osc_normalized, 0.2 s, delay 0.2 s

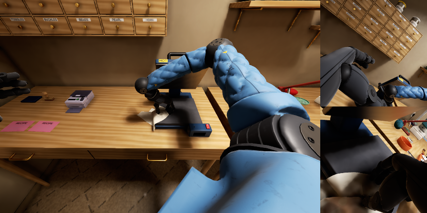R 486 -409 66, 0 0 -100, -39 -92 0, 38, tips 17 19 124, 26 72 125, 6 74 124, -15 73 122. L 521 36 366, -34 -93 -15, -91 37 -18, 96, tips 17 13 122, 29 -106 124, 6 -107 125, -18 -107 121. Camera 160 -60 502, 54 -54 -65, -70 -71 0

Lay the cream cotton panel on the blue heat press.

[-0.021, -0.020, 0.003, 0.000, 0.000, 0.000, -0.05, 0.000, 0.027, 0.001, -0.005, -0.018, 0.006, 0.000, 0.000, 0.000, 0.004, -0.006, -0.006, 0.000, 0.000, 0.000, 0.000, 0.000, 0.000, -1.00, 0.000, 0.000, 0.000, 0.000, 0.000, 0.000, 0.000, 0.000, 0.000, 0.000, 0.000, 0.000]
